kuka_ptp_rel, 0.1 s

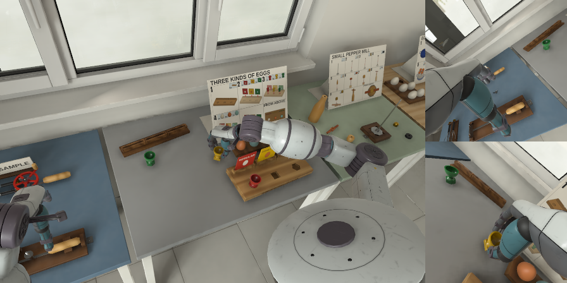R joints 109 49 -74 110 56 -69 44, 787 -131 61, 0 1 -100, 95 31 1, 38, tips 22 27 153, 30 85 154, 6 85 155. L joints 49 71 25 122 74 -98 23, 580 507 261, 0 0 -100, -100 0 0, 119, tips 21 14 152, 30 -130 154, 6 -130 154. Torso joints 278. Base. Camera 110 311 1022, 57 -34 -75, -41 -91 10

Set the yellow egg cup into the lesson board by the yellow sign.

R: PTP_REL {A1 0.54, A2 0.54, A3 0.58, A4 0.48, A5 1.08, A6 -0.10, A7 -1.66}
R: GRIP(23.0)
L: PTP_REL {A1 0.02, A2 0.03, A3 -0.05, A4 0.00, A5 0.00, A6 0.02, A7 0.02}
